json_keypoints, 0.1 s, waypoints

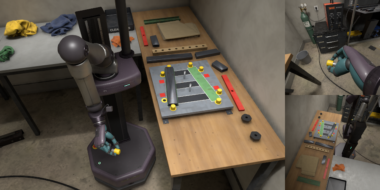R 430 -62 879, 41 50 -76, 77 -64 0, 10, tips 15 30 124, 15 64 125, 6 45 63, -10 43 56, -22 42 51. Base. Camera 1044 -88 1804, -69 20 -70, 33 94 -6
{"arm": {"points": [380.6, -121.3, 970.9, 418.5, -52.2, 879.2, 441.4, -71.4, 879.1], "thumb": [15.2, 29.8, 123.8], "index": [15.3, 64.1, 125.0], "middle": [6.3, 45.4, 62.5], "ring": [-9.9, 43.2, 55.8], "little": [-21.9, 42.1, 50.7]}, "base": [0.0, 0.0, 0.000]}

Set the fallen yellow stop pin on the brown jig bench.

{"arm": {"points": [381.1, -122.4, 1004.7, 422.1, -55.8, 913.1, 437.6, -68.5, 913.1], "thumb": [16.4, 43.3, 119.9], "index": [17.3, 51.1, 121.1], "middle": [6.2, 44.7, 63.4], "ring": [-10.0, 43.4, 55.7], "little": [-21.4, 41.6, 51.0]}}
